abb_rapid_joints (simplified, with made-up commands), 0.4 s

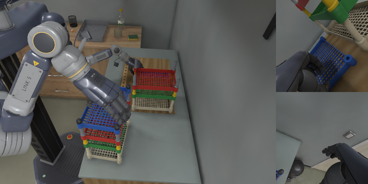R joints 29 102 -37 71 56 -113 27, 561 -209 525, 0 0 -100, 100 0 0, 96, tips 15 -12 123, 21 106 124, 4 106 125, -13 107 122, -28 104 102. L joints 90 21 -49 91 39 -62 -44, 438 502 66, 17 16 -97, -99 -1 -17, 26, tips 15 -26 124, 21 -67 125, 4 -67 125, -12 -68 122, -28 -70 109. Torso joints 644. Base. Camera 733 -520 945, -19 68 -71, 95 30 4
T_ROB_R: MoveAbsJ [28.7,101.8,-36.9,71.1,56.4,-113.2,27.2], v10, fine, tool0;
T_ROB_R: g_MoveTo 96.0;
T_ROB_R: Set_thumb [14.9,-12.0,123.1];
T_ROB_R: Set_index [21.1,105.6,124.2];
T_ROB_R: Set_middle [3.9,106.3,125.3];
T_ROB_R: Set_ring [-12.5,106.7,121.6];
T_ROB_R: Set_little [-28.1,104.4,102.2];
T_ROB_L: MoveAbsJ [90.2,20.7,-48.5,90.8,39.5,-62.5,-44.2], v10, fine, tool0;
T_ROB_L: g_MoveTo 25.8;
T_ROB_L: Set_thumb [14.9,-26.4,124.2];
T_ROB_L: Set_index [20.8,-67.3,125.2];
T_ROB_L: Set_middle [4.2,-67.2,125.1];
T_ROB_L: Set_ring [-12.3,-67.7,122.0];
T_ROB_L: Set_little [-27.9,-70.4,109.3];
Set_torso [643.6];
Set_base [0.0,0.0,0.0];

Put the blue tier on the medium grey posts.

T_ROB_L: MoveAbsJ [90.5,17.7,-48.6,86.8,39.6,-57.9,-48.8], v100, fine, tool0;
T_ROB_L: g_MoveTo 25.6;
T_ROB_L: Set_thumb [15.1,-26.7,124.3];
T_ROB_L: Set_index [20.8,-66.8,125.5];
T_ROB_L: Set_middle [4.1,-67.2,125.1];
T_ROB_L: Set_ring [-12.3,-67.6,122.0];
T_ROB_L: Set_little [-27.8,-70.2,109.3];
